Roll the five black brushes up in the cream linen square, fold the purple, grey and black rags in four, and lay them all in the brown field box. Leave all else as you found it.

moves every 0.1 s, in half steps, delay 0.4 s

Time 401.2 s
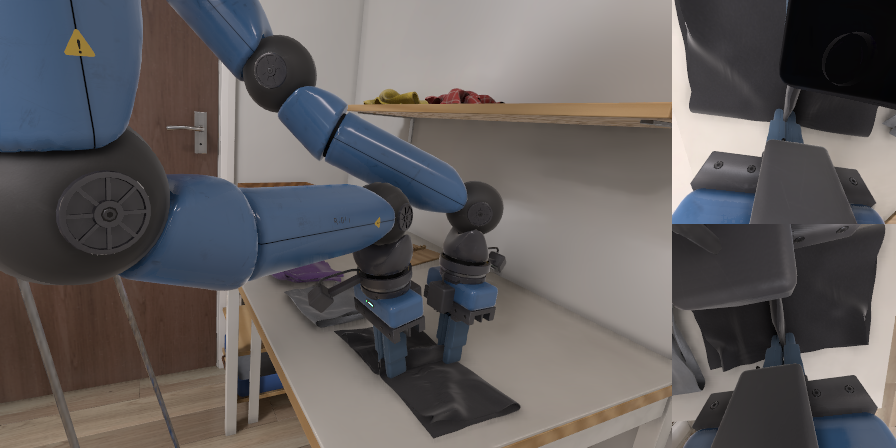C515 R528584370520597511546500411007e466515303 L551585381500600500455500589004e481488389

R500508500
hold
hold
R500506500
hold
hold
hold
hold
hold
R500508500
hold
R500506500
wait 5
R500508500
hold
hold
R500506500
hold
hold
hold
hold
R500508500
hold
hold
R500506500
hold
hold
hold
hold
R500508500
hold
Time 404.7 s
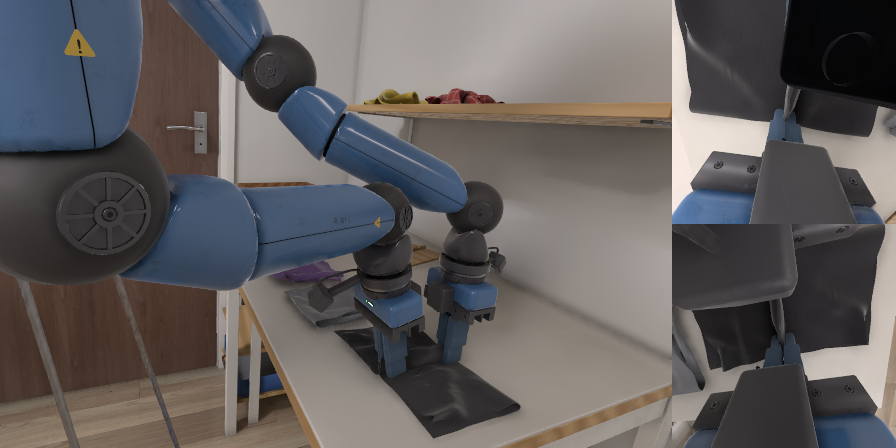C515 R528584370520597511546500411007e466515303 L551585381500600500455500589004e481488389

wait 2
R500504500500500500500 L497506501
R498502499501500498500 L497502501
R498498499502500496500 L497498501
R498494499503500495500 L498494499
R498490499503500495495 L498490499
R498486499 L500486500
R500486500501500498500 L500484500
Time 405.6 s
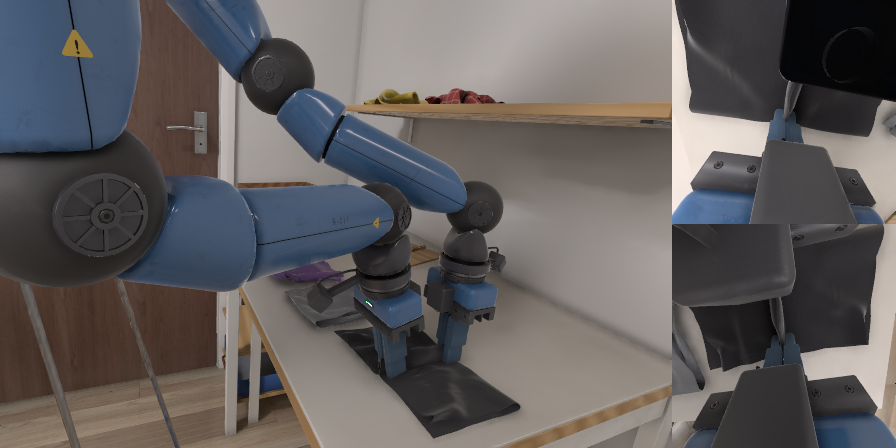C515 R528584370521597511546500411006e466515303 L551585381500600500455500589004e481489390

R502484501 L500482500
R500478500 L500480500
R500474500 L500476500
R500474500 L500474500
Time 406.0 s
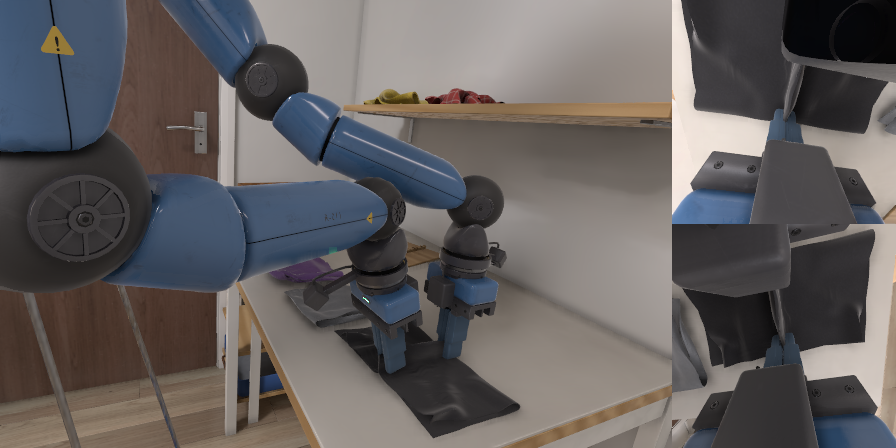C515 R528582370524596513546500411006e464515301 L551583381500600500455500589004e479491390

R500474500 L499474502
R498476499 L500474500
R500478500 L500478500
R500484500 L500486500
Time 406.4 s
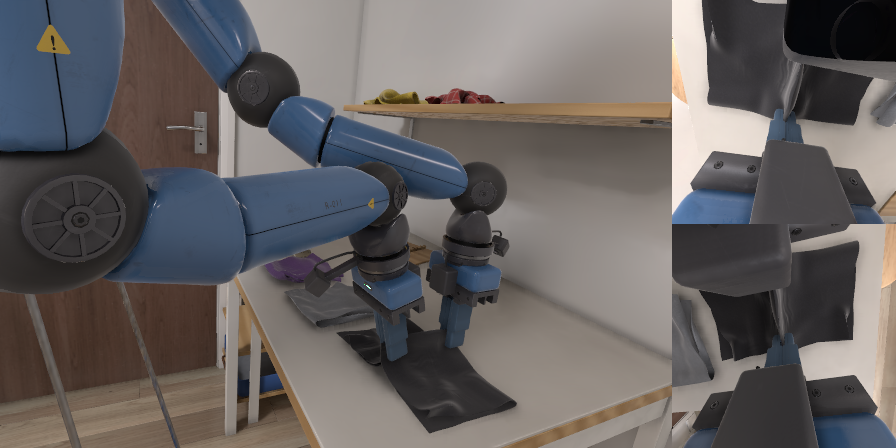C515 R528577370524596513546500411004e464515300 L551578381500600500455500589004e476493390

R502490501 L500490500
R500496500
hold
hold
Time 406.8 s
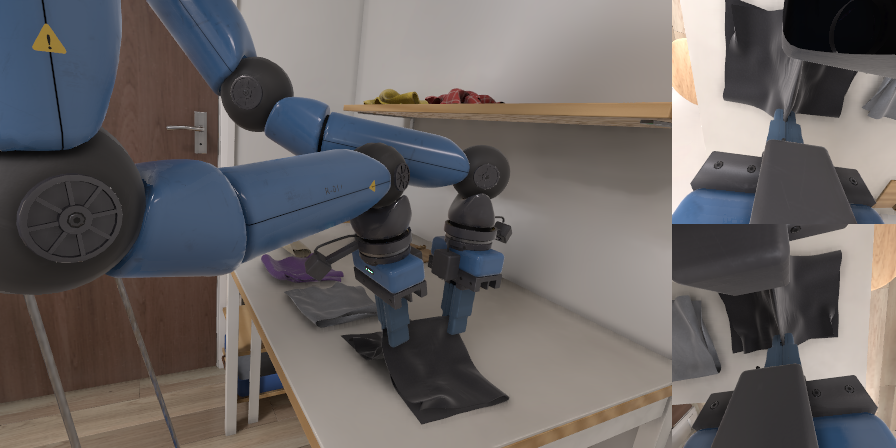C515 R528572370524596513546500411004e464515300 L551573381500600500455500589004e474495390

hold
R500496500 L500496500
R500490500 L500488500500498500500
R500480500 L499480502
R500474500499498497500 L499474502501498498500
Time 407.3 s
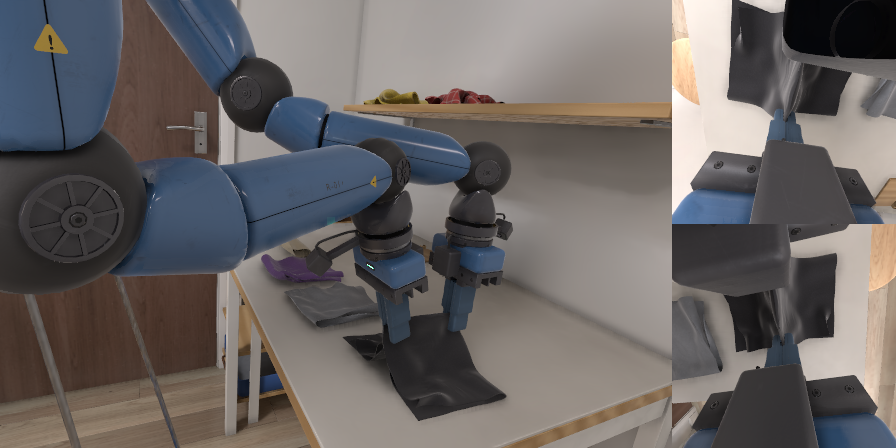C515 R528571370524596513546500411004e464515300 L551572381500600500455500589004e473495390

R501470498 L499470502
R503468499500498500500 L500468500500498500500
R502468501500496500500 L500468500500496500500
R502470501500496500500 L501470503500496500500
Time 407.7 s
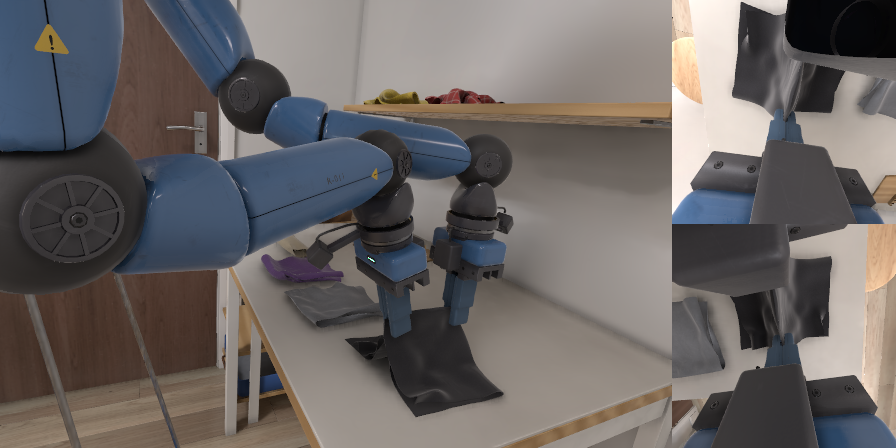C515 R528568370524596513546500411004e464515300 L551569381500600500454500589004e473496391

R503470499501494498500 L500472504500494500500
R505472498501492498500 L500472504500492500500
R505474498501490498500 L501472507501490498500
R507474499501488498500 L502470510501488498500
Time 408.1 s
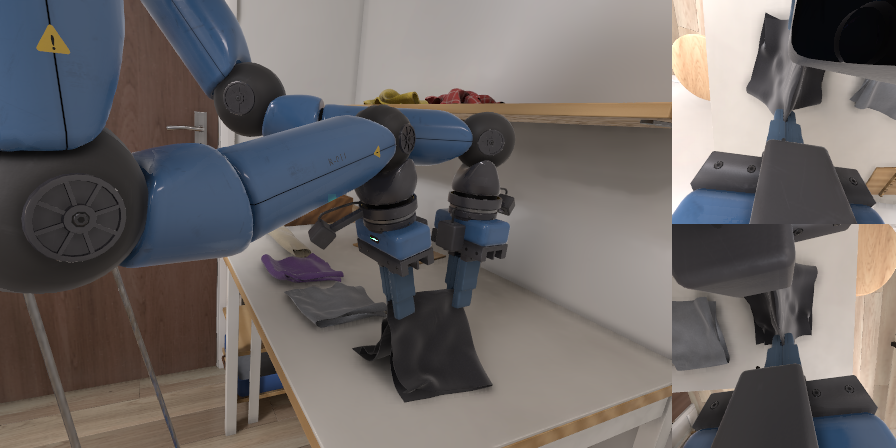C515 R528561370525596513548499412004e464515300 L551562381501600500452500588004e471497391

R508474502499486497500 L501472512501486498500
R508474502499484497500 L500472513501484498500
R508476502501484498500 L499474515501484498500
R509478505502484496500 L499476515501484498500
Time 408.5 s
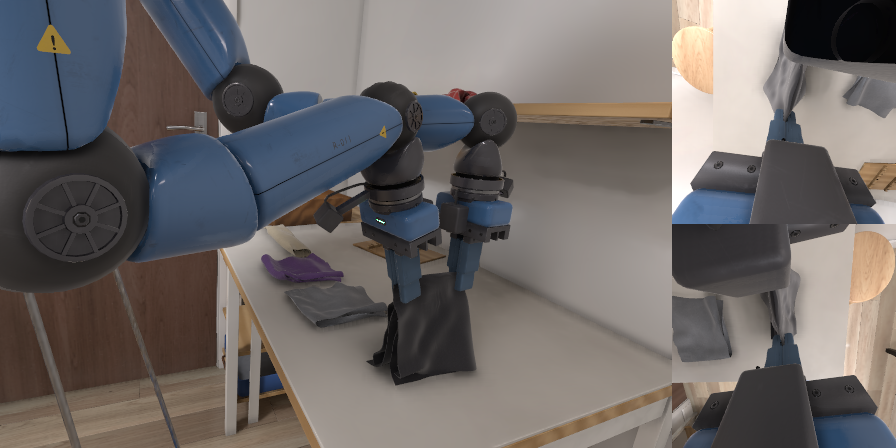C515 R530555369525596516554500416004e464515300 L551555383502600501446500584004e471497391

R508480506502482496500 L500480513502482496500
R506484505499482497500 L500480513500482496500
R508484506500482496500 L497482514500480496500
R510484507500480496500 L496482516500480496500
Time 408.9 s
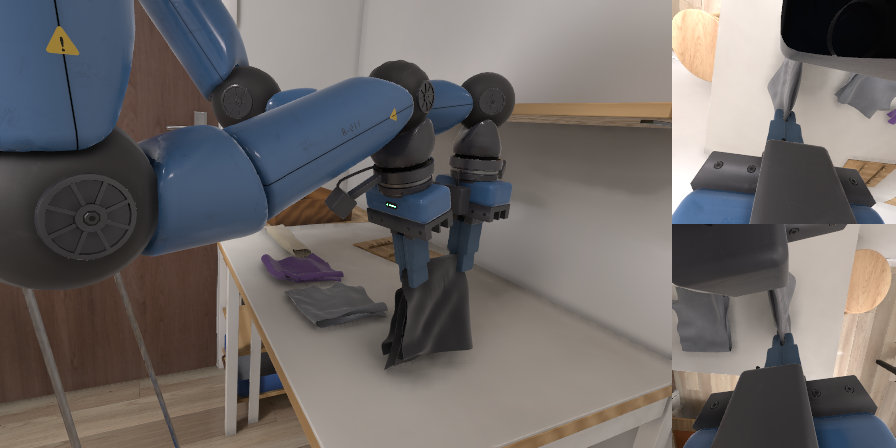C515 R531549370525595519563499423004e465515301 L551549386503600502437501577004e470498392

R510486507500478496500 L495482518500478496500
R511486510500478496500 L496482521500478496500
R511486510501478494500 L496484521500478496500
R512486508499476493500 L494484520500476496500
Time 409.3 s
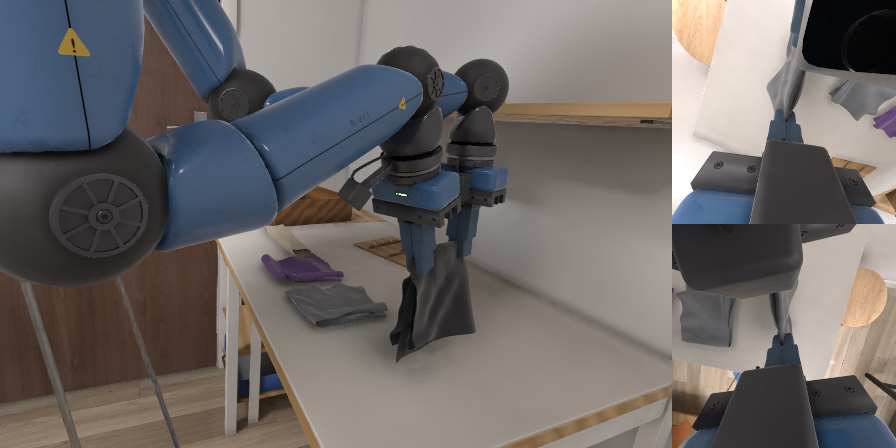C515 R533546371525594523574497432004e466515303 L551545389506600503426503567004e469499393

R513488509498476495500 L494484521500476496500
R512488511500476496500 L493486523500476496500
R512486513500476496500 L494486521500476496500
R512488511501478494500 L494486521500476496500
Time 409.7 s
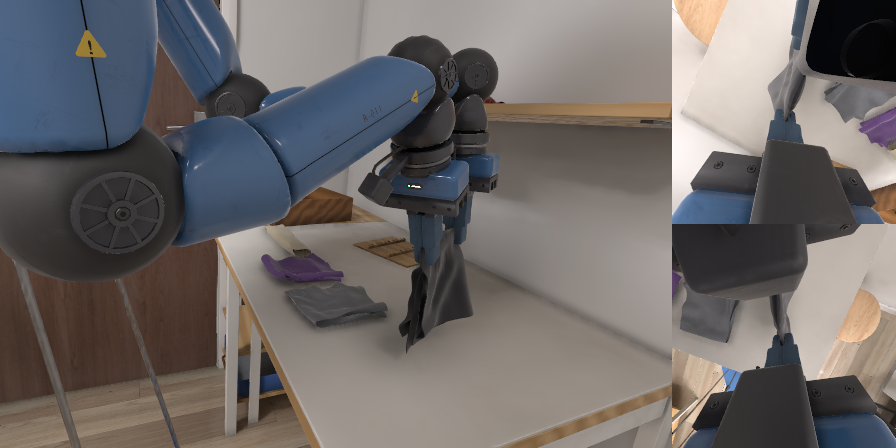C515 R535543373524593526583494444004e468514304 L550542393509600504417506556004e467500395

R511488510501478494500 L492488521500478496500
R511486510500476496500 L492488521501478494500
R512486511501476494500 L491486522501476494500
R513488514502478492500 L491486522503476495500
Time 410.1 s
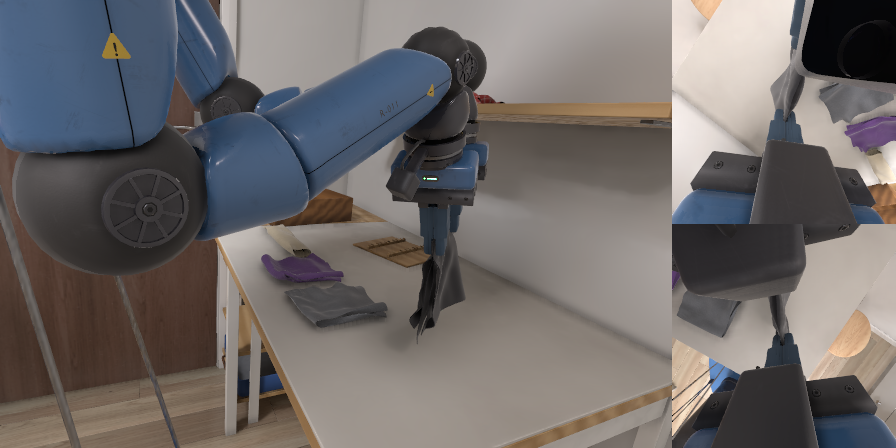C515 R539540376522592531592490462004e471514306 L549538398512599506408509538004e465502396

R511486517502478492500 L491488522504478493500
R511484519504476493500 L491488522504476493500
R510486521504476493500 L491488522502476492500
R508486524502476492500 L490488524502476492500
